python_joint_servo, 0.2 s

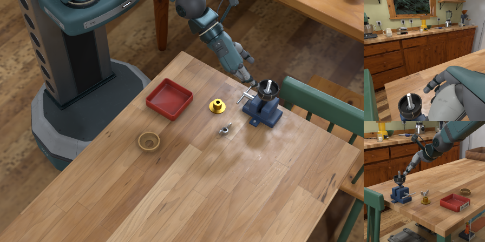R joints -7 18 106 1 58, 697 112 156, 41 56 -72, 81 -59 0, 45, tips 15 5 124, 15 88 125, 7 43 74. Torso joints 490. Camera 1205 -592 1165, -42 38 -83, 65 76 2
arm.servo_j([-0.118, 0.322, 1.843, 0.018, 1.013])
arm.gripper.move(0.045)
arm.move_thumb(0.015, 0.005, 0.124)
arm.move_index(0.015, 0.088, 0.125)
arm.move_middle(0.007, 0.043, 0.074)
torso.move(0.490)

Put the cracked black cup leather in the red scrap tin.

arm.servo_j([-0.119, 0.388, 1.787, 0.007, 1.014])
arm.move_thumb(0.015, 0.006, 0.124)
arm.move_index(0.015, 0.089, 0.125)
